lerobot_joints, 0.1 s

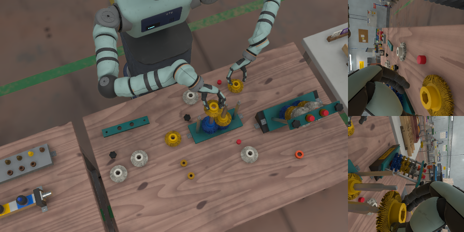R joints 98 41 -55 97 84 -74 11, 604 35 243, 58 -7 -81, 20 98 6, 31, tips 13 21 105, 18 64 106, 3 67 105. L joints 20 84 -17 126 113 -41 -69, 457 242 53, 57 -13 -81, 13 99 -6, 50, tips 12 -8 104, 18 -71 105, 3 -71 105. Torso joints 153. Base. Camera 1094 -308 1525, -37 13 -92, 37 93 -1
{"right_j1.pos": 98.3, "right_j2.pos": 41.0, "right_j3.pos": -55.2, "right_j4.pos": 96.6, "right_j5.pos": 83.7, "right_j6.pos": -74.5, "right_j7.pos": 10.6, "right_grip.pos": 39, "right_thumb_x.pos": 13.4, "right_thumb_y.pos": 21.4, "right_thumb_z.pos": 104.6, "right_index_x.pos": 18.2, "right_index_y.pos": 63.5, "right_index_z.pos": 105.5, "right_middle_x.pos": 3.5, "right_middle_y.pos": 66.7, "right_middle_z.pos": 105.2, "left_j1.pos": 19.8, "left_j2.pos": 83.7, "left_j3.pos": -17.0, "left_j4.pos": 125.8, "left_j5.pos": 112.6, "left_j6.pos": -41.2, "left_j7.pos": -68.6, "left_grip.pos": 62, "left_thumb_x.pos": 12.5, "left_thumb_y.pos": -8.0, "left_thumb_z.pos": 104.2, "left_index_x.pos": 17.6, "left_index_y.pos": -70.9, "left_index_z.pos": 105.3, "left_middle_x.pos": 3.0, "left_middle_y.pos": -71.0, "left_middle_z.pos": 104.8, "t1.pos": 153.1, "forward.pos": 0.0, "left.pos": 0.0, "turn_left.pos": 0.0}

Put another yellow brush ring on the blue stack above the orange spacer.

{"right_j1.pos": 97.4, "right_j2.pos": 40.7, "right_j3.pos": -55.8, "right_j4.pos": 97.5, "right_j5.pos": 81.3, "right_j6.pos": -74.2, "right_j7.pos": 12.2, "right_grip.pos": 20, "right_thumb_x.pos": 15.0, "right_thumb_y.pos": 34.7, "right_thumb_z.pos": 101.1, "right_index_x.pos": 17.4, "right_index_y.pos": 49.1, "right_index_z.pos": 102.5, "right_middle_x.pos": 3.5, "right_middle_y.pos": 66.5, "right_middle_z.pos": 105.1, "left_j1.pos": 19.6, "left_j2.pos": 82.2, "left_j3.pos": -18.0, "left_j4.pos": 125.0, "left_j5.pos": 111.7, "left_j6.pos": -41.3, "left_j7.pos": -69.7, "left_grip.pos": 63, "left_thumb_x.pos": 12.5, "left_thumb_y.pos": -7.9, "left_thumb_z.pos": 104.1, "left_index_x.pos": 17.6, "left_index_y.pos": -70.7, "left_index_z.pos": 105.3, "left_middle_x.pos": 3.0, "left_middle_y.pos": -70.8, "left_middle_z.pos": 104.8, "t1.pos": 153.1, "forward.pos": 0.0, "left.pos": 0.0, "turn_left.pos": 0.0}
